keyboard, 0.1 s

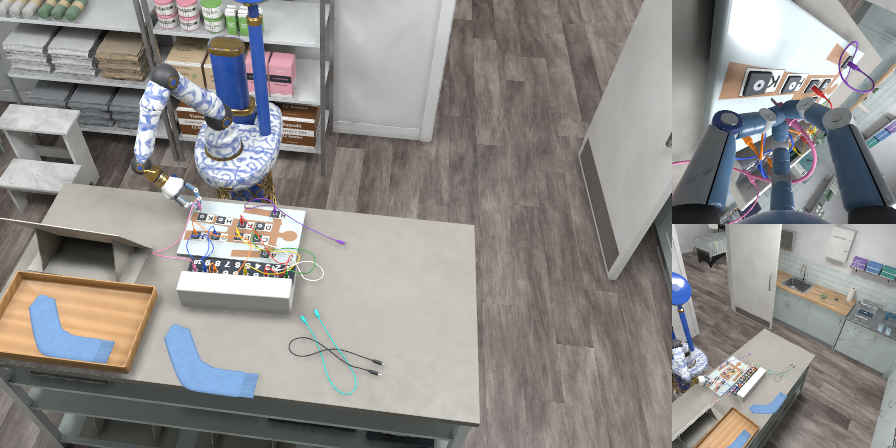R -500 1712 1533, 72 68 -17, 66 -73 -16, 1, tips 0 -6 143, 10 0 144, -9 1 144. Base. Camera 1796, 1 76 65, 100 -1 0

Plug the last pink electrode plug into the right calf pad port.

> f1 z14
